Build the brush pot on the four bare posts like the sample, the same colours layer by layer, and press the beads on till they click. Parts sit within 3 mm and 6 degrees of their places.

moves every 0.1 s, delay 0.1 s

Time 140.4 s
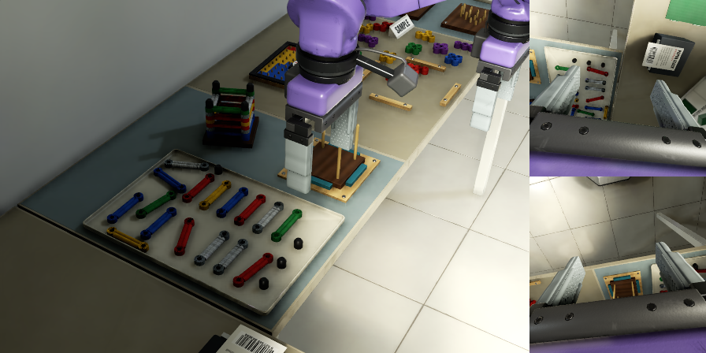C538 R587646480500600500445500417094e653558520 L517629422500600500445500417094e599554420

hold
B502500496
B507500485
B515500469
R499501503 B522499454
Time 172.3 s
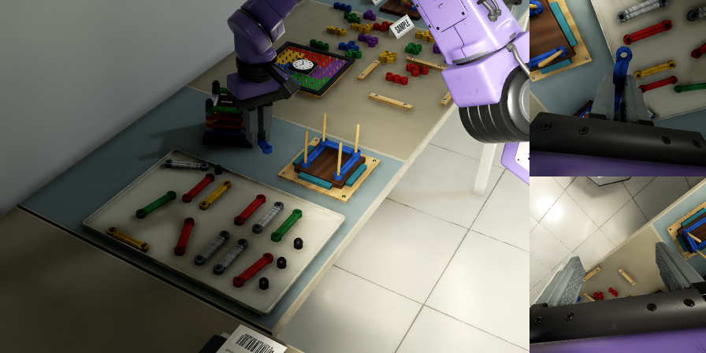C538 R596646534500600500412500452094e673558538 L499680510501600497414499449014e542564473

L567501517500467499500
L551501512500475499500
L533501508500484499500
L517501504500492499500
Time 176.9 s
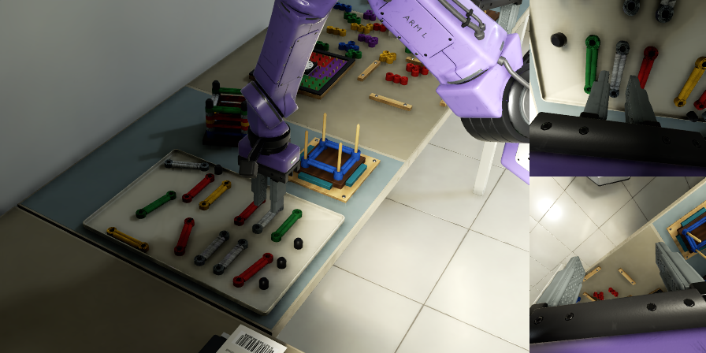C538 R596646534500600500412500452094e673558539 L501699486500600501416500554024e525570454

L500512499
L500517500
L500517501499500500500
L500514501
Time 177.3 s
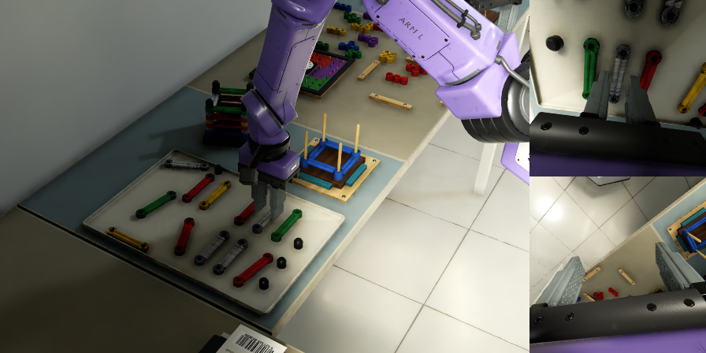C538 R596646534500600500412500452094e673558538 L501703486500600500415500553024e524573456

L500509500
L500505499
L500502500501500500487
hold
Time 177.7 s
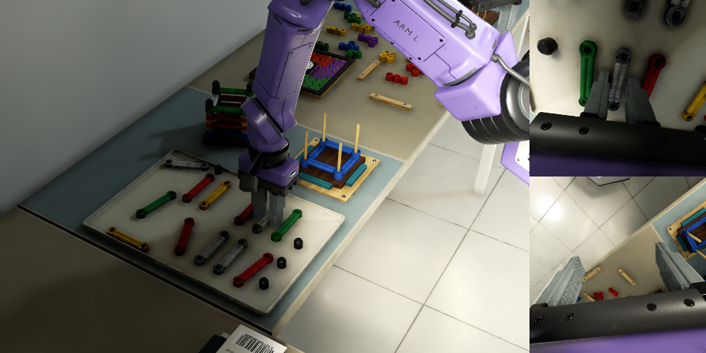C538 R596646534500600500412500452094e673558538 L501707486500600500415500553024e522575459

hold
hold
L500499500
L500494500500500500495
L501485500
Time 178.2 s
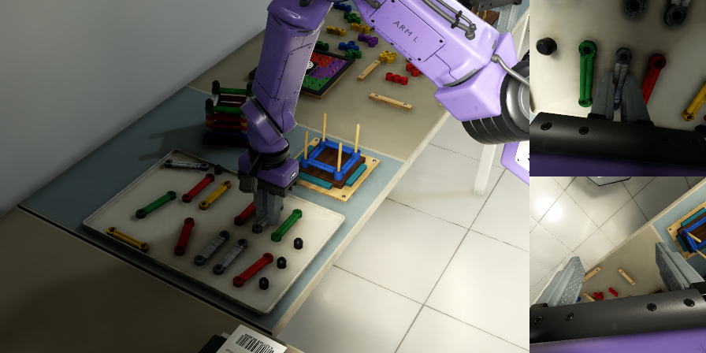C538 R596646534500600500412500452094e673558538 L501707486500600500415500553015e522576458

L503469505
L508454513
L517444532
L527444549
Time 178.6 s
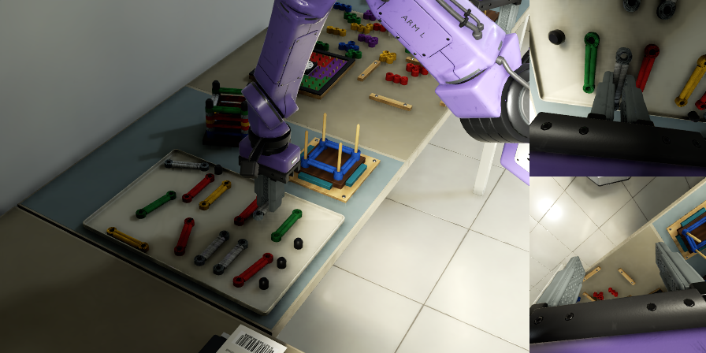C538 R596646534500600500412500452094e673558539 L502698488500600501415499553014e526569455

L534456563
L537472569
L538487571
L536496567
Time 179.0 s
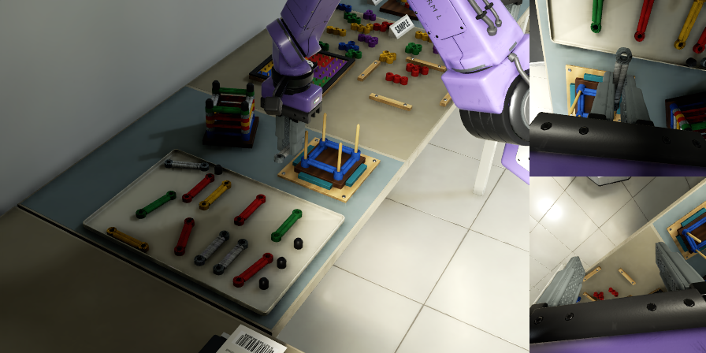C538 R596646534500600500412500452094e673558538 L512681507499600500415499553014e537561460

L529500553
L520501536
L511501518
hold
